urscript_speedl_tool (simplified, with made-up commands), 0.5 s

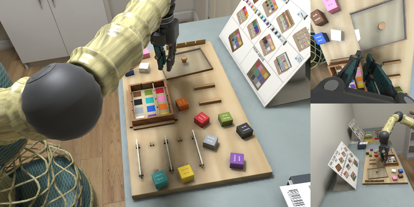R -23 584 763, -1 100 -1, 94 1 -33, 16. Camera 691, -7 71 70, 99 10 0

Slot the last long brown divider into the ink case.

speedl(in_tool([0.245, -0.003, 0.003, 0.00, 0.01, 1.09]), a=5)
rq_move(219)
